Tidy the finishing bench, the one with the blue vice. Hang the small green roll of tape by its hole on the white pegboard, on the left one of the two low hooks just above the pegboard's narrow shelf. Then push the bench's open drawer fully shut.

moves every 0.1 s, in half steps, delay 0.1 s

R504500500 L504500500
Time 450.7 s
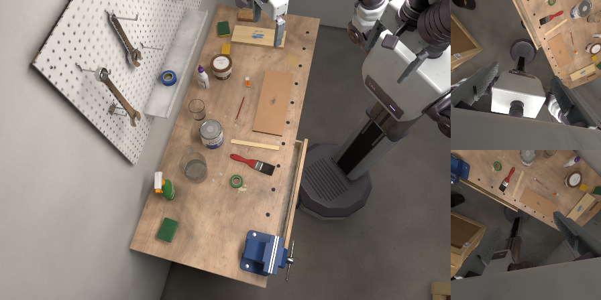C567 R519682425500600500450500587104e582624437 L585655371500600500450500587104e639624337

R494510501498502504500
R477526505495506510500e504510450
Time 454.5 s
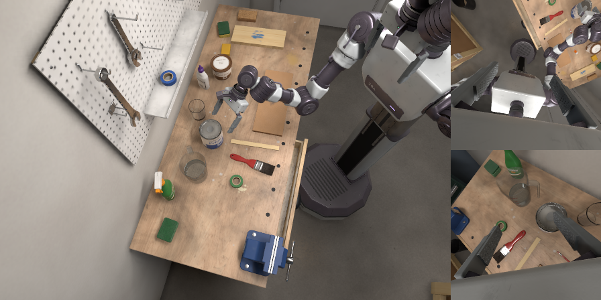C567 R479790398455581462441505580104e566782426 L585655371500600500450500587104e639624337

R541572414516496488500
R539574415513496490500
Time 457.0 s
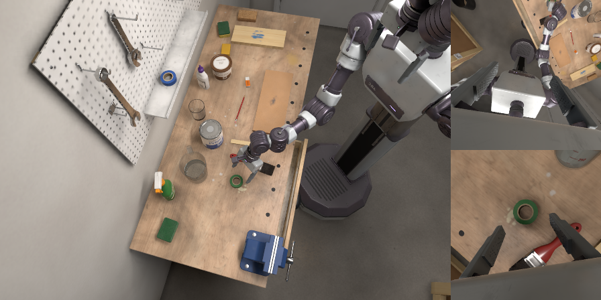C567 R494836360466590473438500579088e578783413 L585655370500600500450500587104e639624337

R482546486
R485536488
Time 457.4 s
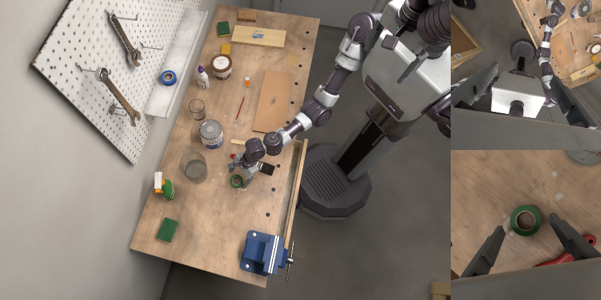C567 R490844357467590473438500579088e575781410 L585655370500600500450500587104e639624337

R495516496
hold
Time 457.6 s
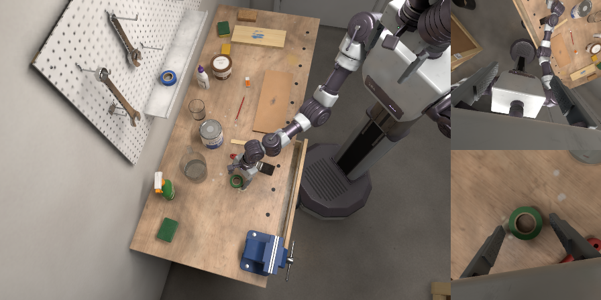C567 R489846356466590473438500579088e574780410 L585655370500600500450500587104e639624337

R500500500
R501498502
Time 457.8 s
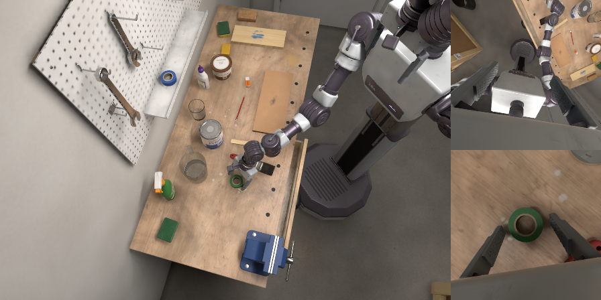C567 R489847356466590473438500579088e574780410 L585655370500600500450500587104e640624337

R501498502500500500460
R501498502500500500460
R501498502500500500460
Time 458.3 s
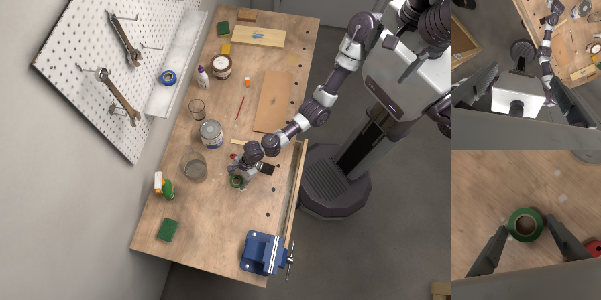C567 R489847356467590473438500579068e573779410 L585655370500600500450500587104e639624337

R503496501500500500460
R504496502500500500490
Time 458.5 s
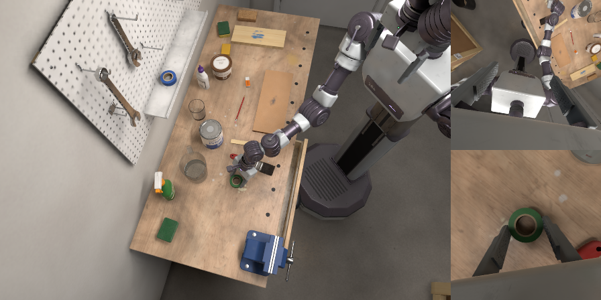C567 R489847356467590473438500579061e573779410 L585655370500600500450500587104e639624337

R504498502501500502490
R502492503501500502490
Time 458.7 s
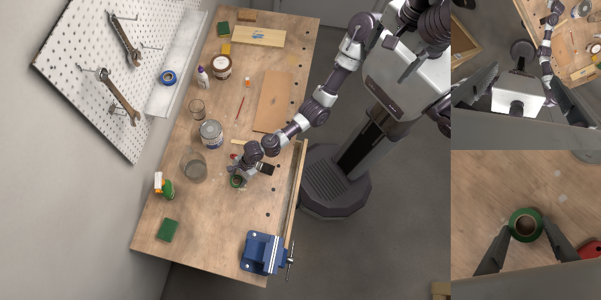C567 R489847356467590473438500579061e573780410 L585655370500600500450500587104e639624337

R501478502
R502456503500500504500
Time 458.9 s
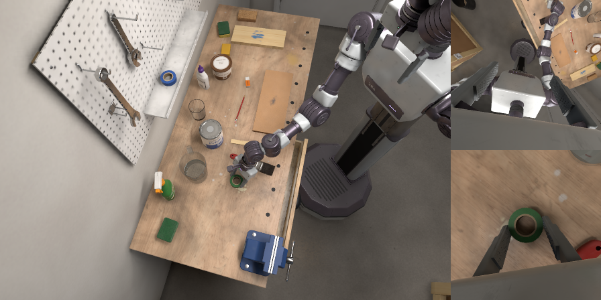C567 R489846356466590474438500579061e574780410 L585655370500600500450500587104e639624337

R504436507501500509500
R507428512501500513500
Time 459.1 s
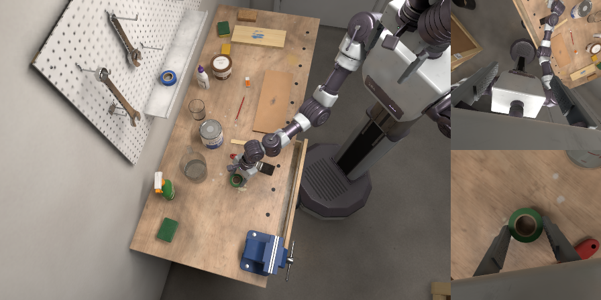C567 R489841357465590474438498579061e575781411 L585655370500600500450500587104e639624337

R510432513502502515500
R511452510503502512500
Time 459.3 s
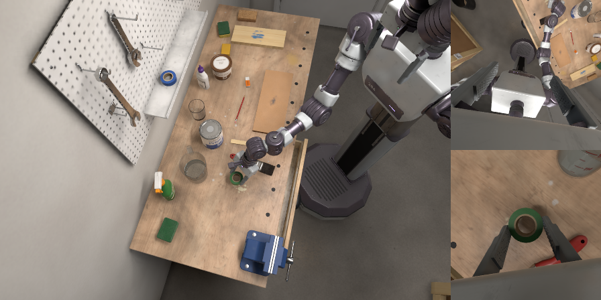C567 R489836357461589474438496579061e576782412 L585655370500600500450500587104e639624337

R505474504
hold
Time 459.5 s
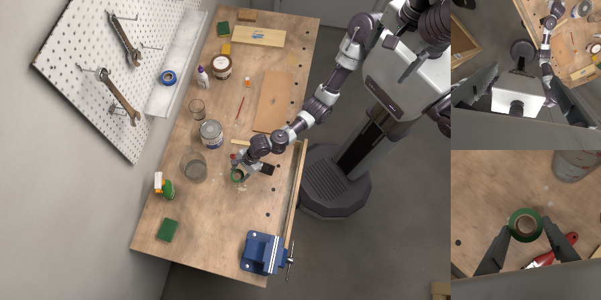C567 R491830359457587476439492579061e577784416 L585655371500600500450500587104e639624337

hold
hold
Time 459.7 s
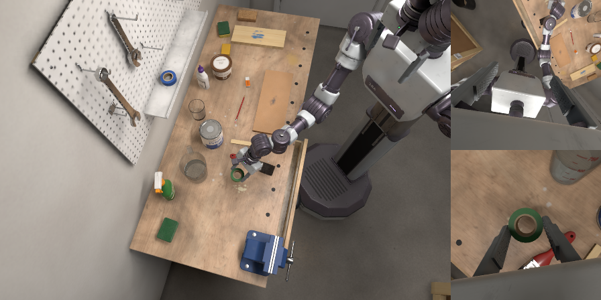C567 R491830358456587476439492579061e577784415 L585655371500600500450500587104e639624337

R497472514503500508500
R489442528505498516500
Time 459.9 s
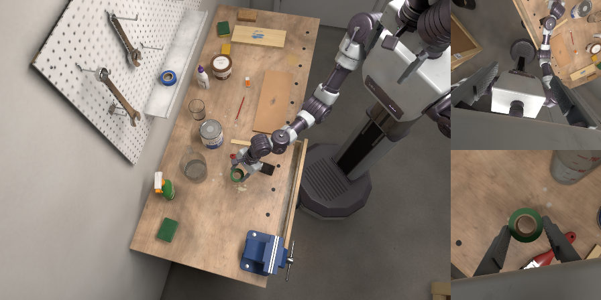C567 R490830358457587476439492579061e577784416 L585655370500600500450500587104e639624337

R480410543509498525500
R477394550509498530500
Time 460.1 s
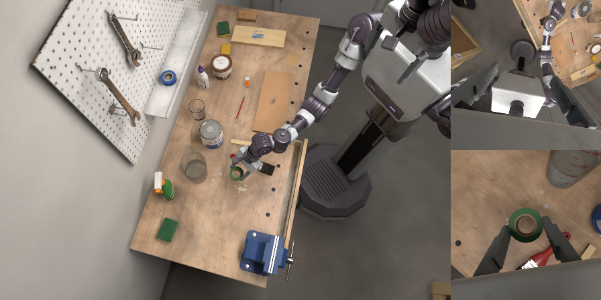C567 R489823361451584477439486578061e574785422 L585655370500600500450500587104e640624337

R473380555509500534500
R471380556509500534500
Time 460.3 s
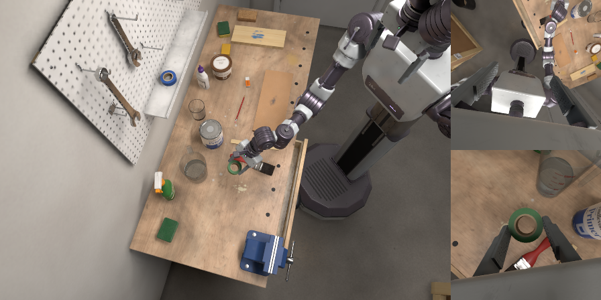C567 R487813366443579480441477577061e567785431 L585655370500600500450500587104e639624337

R468378555511498533500
R468376555511498533500
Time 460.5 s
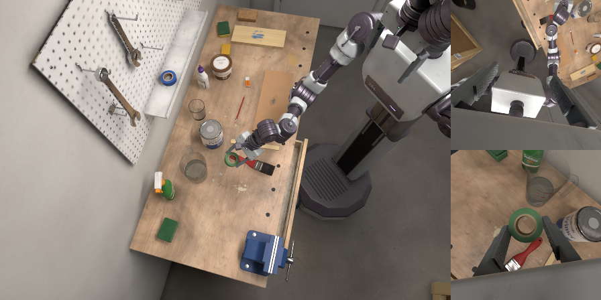C567 R484801371434573482444468577061e556780440 L585655371500600500450500587104e639624337

R467374556512498535500
R468376558512500535500
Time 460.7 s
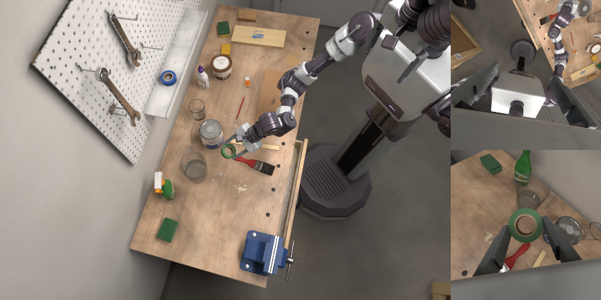C567 R481790377426566484448459575061e543769450 L585655370500600500450500587104e639624337

R466376559512500535500
R467374561510500536500
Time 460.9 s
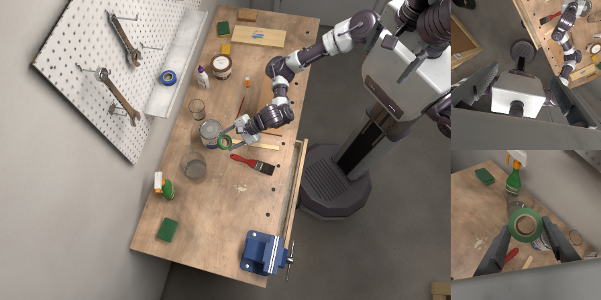C567 R477779382419557487453450573061e533755458 L585655371500600500450500587104e639624337

R467374561510498536500
R466376559510498536500e461374559
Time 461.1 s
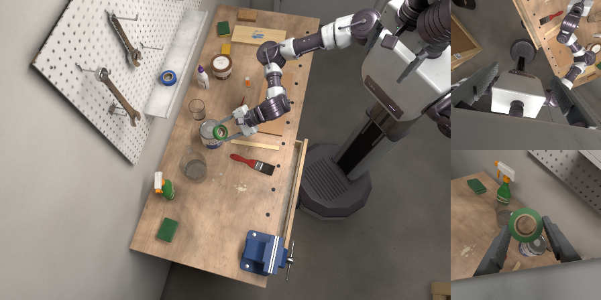C567 R475770387414550488457444571061e529748461 L585655371500600500450500587104e640624337

R466376559510498536500
R466376559510500536500
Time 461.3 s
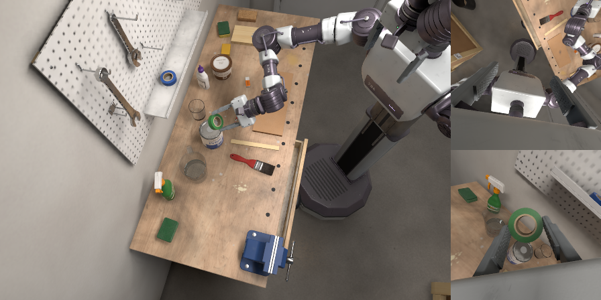C567 R470756394408538489466435568061e524729471 L585655371500600500450500587104e640624337

R464378560513500537500
R464378560513498537500
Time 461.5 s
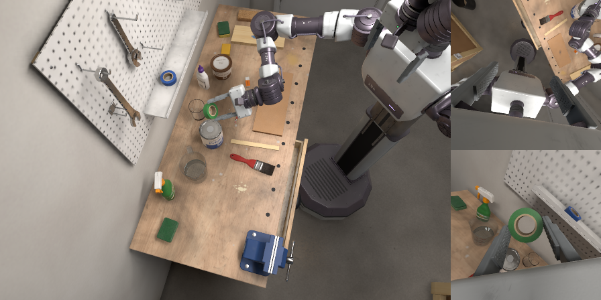C567 R466744400404527491474429565061e523717477 L585655371500600500450500587104e640624337

R464382560512498538500
R467386556510498536500
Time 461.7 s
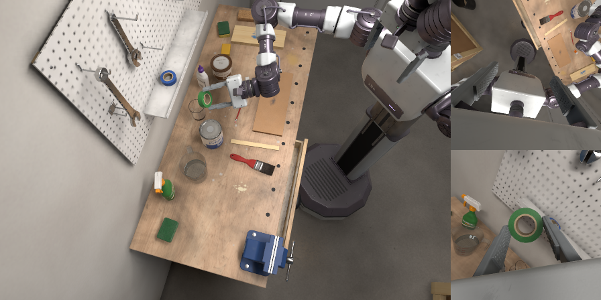C567 R462733406402516491482423562061e525706482 L585655371500600500450500587104e640624337

R471398551510500531500
R477416543509500525500e514426500
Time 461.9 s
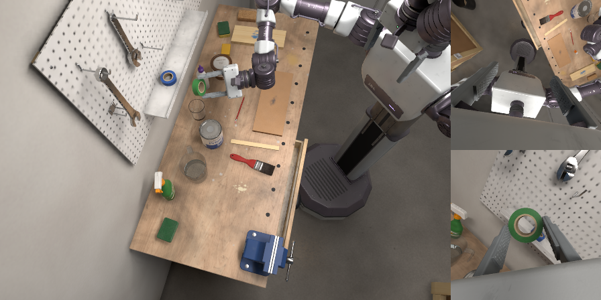C567 R458722411401504490491420559061e527692484 L585655371500600500450500587104e640624337

R476424541508500524500e507474500
R472422543509500525500e507516519
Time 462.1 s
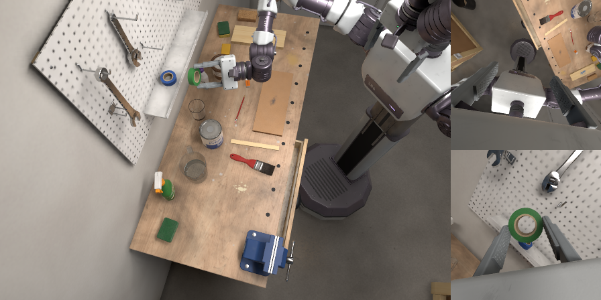C567 R456716414400498490496418557061e528689484 L585655371500600500450500587104e640624337

R467414549509500530500e511534540
R472422546508500528500e513538544
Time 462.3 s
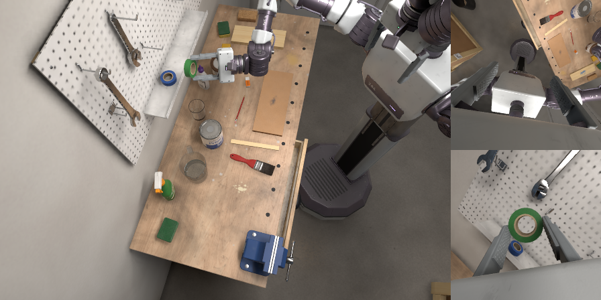C567 R454709418401491490502416555061e529689486 L585655370500600500450500587104e639624337

R483440537505500520500e515532535
R494466518503500512500e505520516
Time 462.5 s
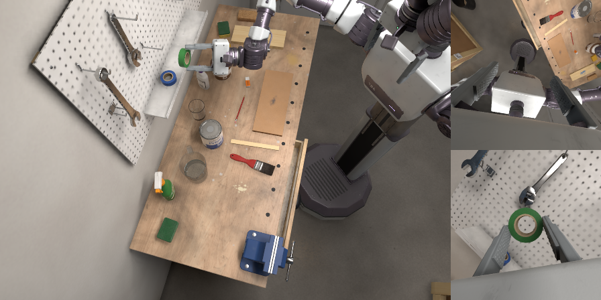C567 R450700424402481489511415552061e531694493 L585655371500600500450500587104e639624337

hold
hold
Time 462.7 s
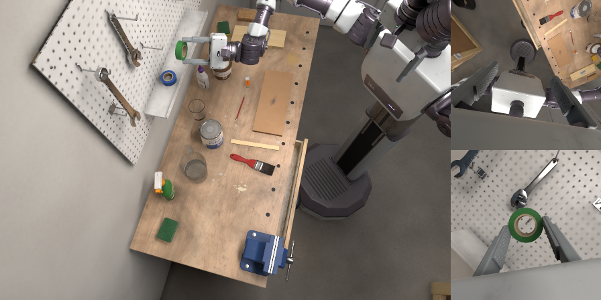C567 R449697426403477489514415551061e531695493 L585655371500600500450500587104e640624337

hold
hold
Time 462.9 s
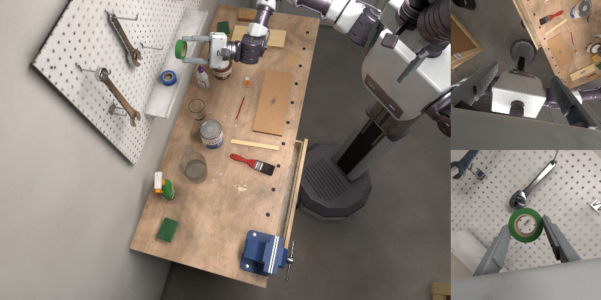C567 R449697425403477489514415551061e531695493 L585655371500600500450500587104e640624337

hold
R507498503
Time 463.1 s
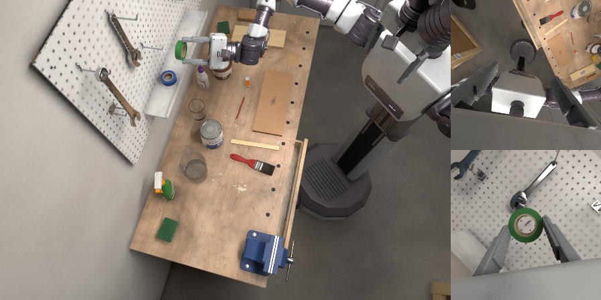C567 R449697425403477489514415551061e531695493 L585655370500600500450500587104e640624337

R508498502
R510498501
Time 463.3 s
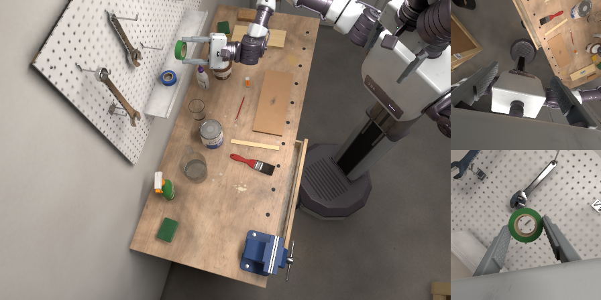C567 R449697425403477489514415551061e531695493 L585655371500600500450500587104e640624337

hold
hold
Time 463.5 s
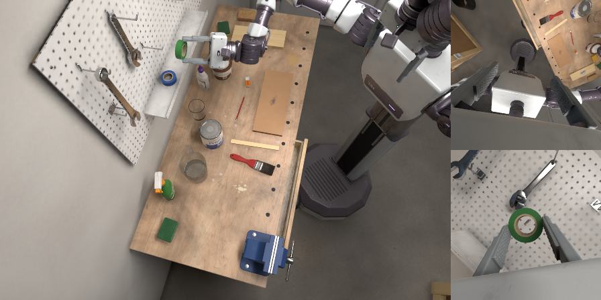C567 R449697426403477489514415551061e531695493 L585655371500600500450500587104e640624337

hold
hold
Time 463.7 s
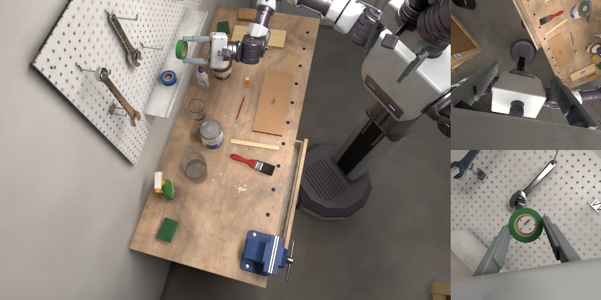C567 R449697425403477489514415551061e531695493 L585655371500600500450500587104e640624337

R491498501e500512507
R476498503e502520511
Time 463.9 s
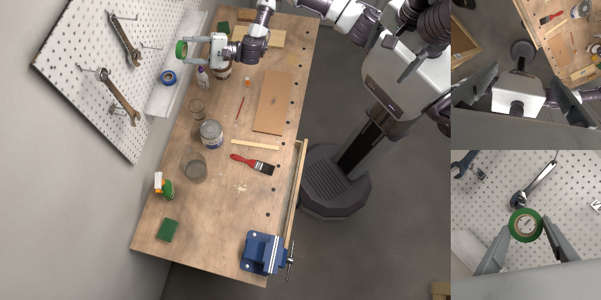C567 R449698425403477489514415551061e531696494 L585655371500600500450500587104e640624337

R464498503e500522512
R460498504e500522507
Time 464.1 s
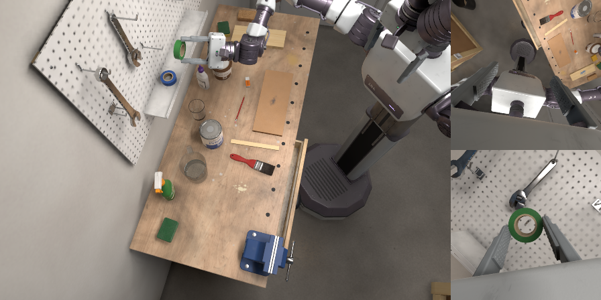C567 R446697426403477490515415551061e532698495 L585655371500600500450500587104e640624337

R461498505e500514500
R465500508
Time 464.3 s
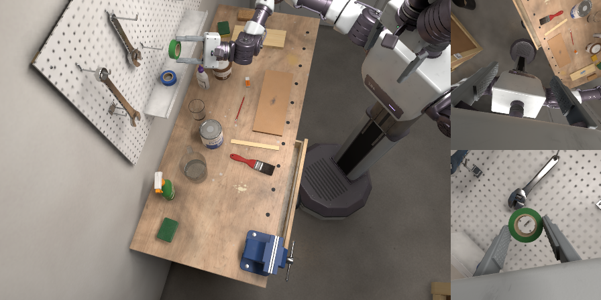C567 R441698426403477490515415551061e532700495 L585655371500600500450500587104e640624337

R469498507
R469500507
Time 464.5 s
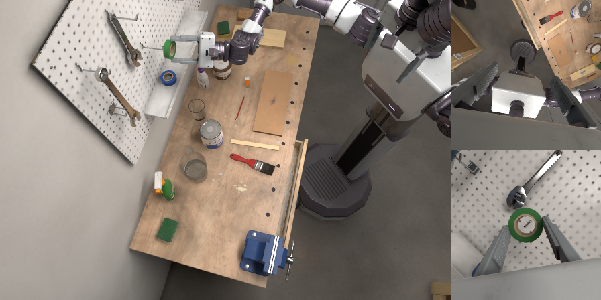C567 R437698427403477489514415551061e531700495 L585655371500600500450500587104e640624337

R469500510
R470502509
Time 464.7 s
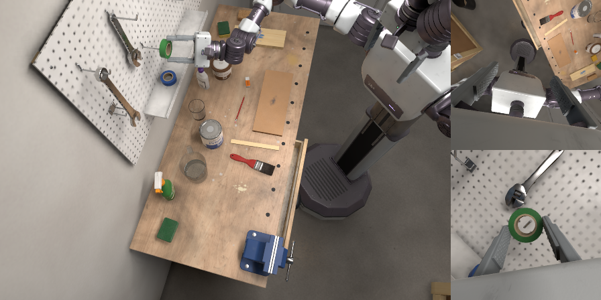C567 R434698428403477489514415551061e531700495 L585655371500600500450500587104e640624337

R476508508
R482512504
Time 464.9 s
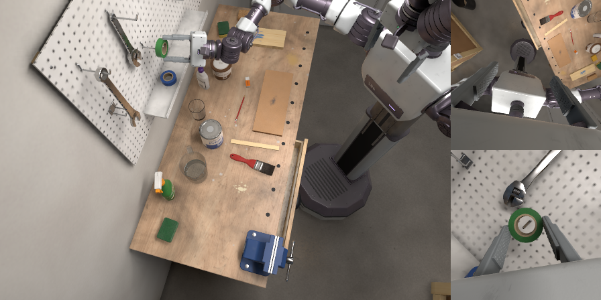C567 R431698429403477489514415551061e531701494 L585655371500600500450500587104e640624337

R485516502
R488518503
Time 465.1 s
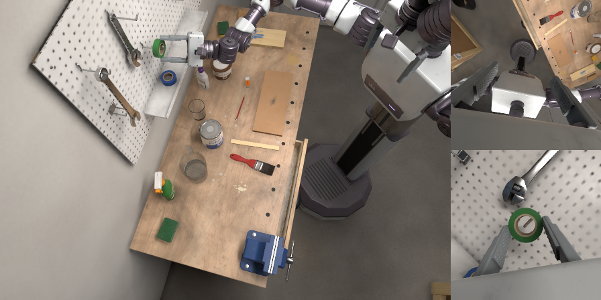C567 R428700430403477489514415551061e530701493 L585655371500600500450500587104e640624337

R492518503
R494514501
